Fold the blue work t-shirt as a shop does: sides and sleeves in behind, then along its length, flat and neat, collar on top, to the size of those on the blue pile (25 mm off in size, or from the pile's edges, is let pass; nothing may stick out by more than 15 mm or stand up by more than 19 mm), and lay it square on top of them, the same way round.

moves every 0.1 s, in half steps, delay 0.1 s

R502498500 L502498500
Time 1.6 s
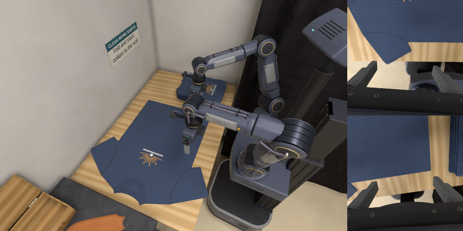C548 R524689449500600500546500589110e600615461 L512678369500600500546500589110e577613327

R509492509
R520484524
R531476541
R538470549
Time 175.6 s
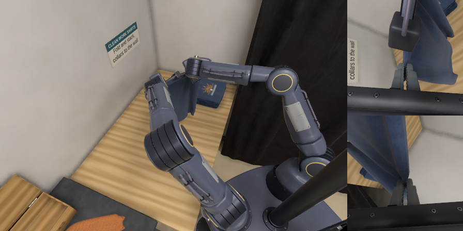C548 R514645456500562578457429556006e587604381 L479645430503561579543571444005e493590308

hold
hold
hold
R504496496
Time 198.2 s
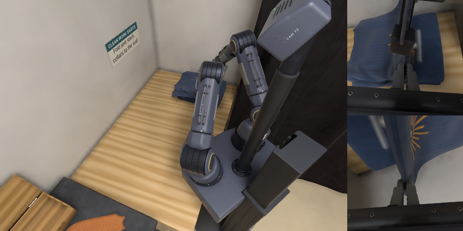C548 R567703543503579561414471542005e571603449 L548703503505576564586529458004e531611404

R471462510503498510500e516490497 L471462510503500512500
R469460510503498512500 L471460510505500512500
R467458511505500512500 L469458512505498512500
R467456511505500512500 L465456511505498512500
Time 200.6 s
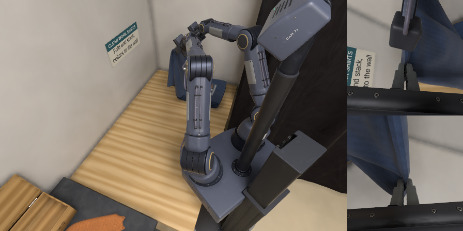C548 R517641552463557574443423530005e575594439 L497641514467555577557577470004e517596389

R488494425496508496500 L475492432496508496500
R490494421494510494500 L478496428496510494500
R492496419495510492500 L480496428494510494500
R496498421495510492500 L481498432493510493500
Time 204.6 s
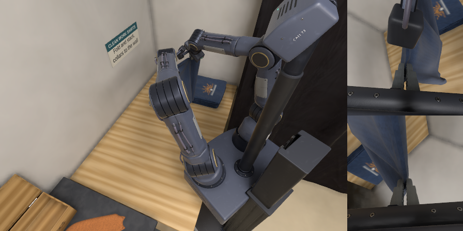C548 R518642489495574567441444558005e576584394 L487642458499573569559556442003e496584339

B469460568
B467457572
B467457573
B467457573
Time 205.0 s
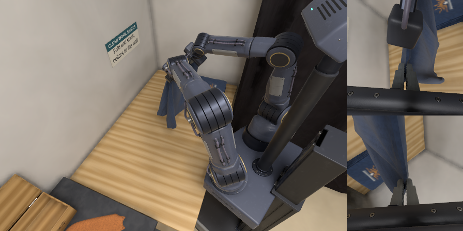C548 R515642477482574564431444545005e589584395 L491642440485572567569556455003e520584327

B470461566
B474467556
B481476542
B487484528
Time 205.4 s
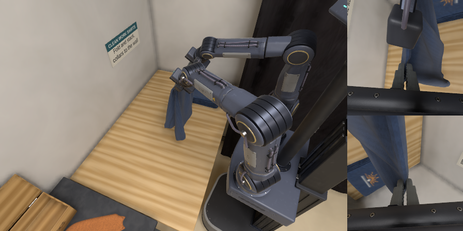C548 R514642465470574559423444531005e601584398 L497641424473572563577556469003e547584318

B494493512
hold
hold
hold
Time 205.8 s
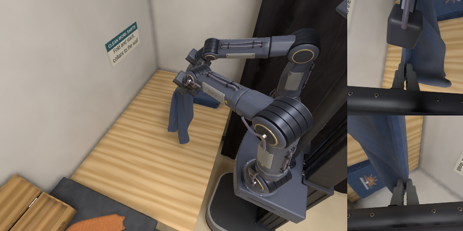C548 R513642462467574558422444527005e604584399 L499642420470573562578556473003e554584317

hold
hold
hold
hold
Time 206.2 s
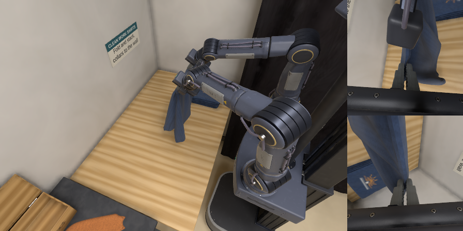C548 R513642461467574558422444527005e604584399 L499642420470573562578556473003e554584317

hold
hold
hold
hold
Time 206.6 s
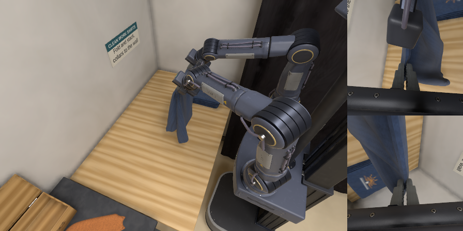C548 R513642461467574558422444527005e604584399 L499642420470573562578556473003e554584317

hold
hold
hold
hold
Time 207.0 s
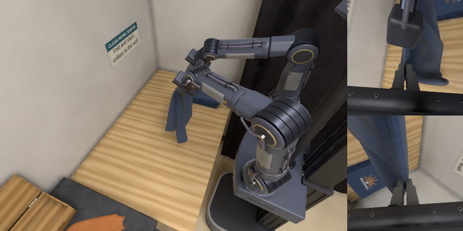C548 R513642461467574558422444527005e604584399 L499642420470573562578556473003e554584317

hold
hold
hold
hold
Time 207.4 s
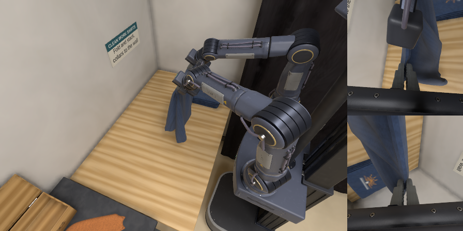C548 R513642461467574558422444527005e604584399 L499642420470573562578556473003e554584317

hold
hold
hold
hold
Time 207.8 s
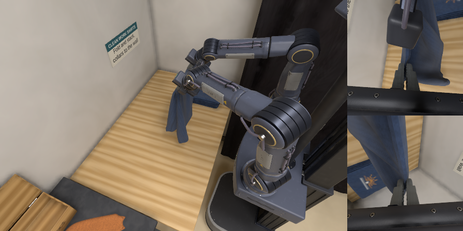C548 R513642461467574558422444527005e604584399 L499642420470573562578556473003e554584317

hold
hold
hold
hold
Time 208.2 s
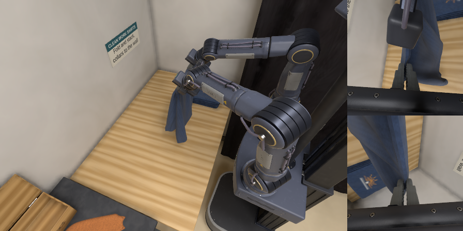C548 R513642461467574558422444527005e604584399 L499642420470573562578556473003e554584317

hold
hold
hold
hold
hold
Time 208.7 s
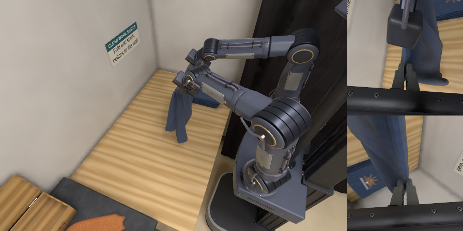C548 R513642461467574558422444527005e604584399 L499642420470573562578556473003e554584317

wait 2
R506498498 L506498498
R512498497500500498500 L510498495500500498500
R519498493498500496500 L517498491498500498500
R523500490498500496500 L521498490498500496500
R527500486498500496500 L527500488496500496500
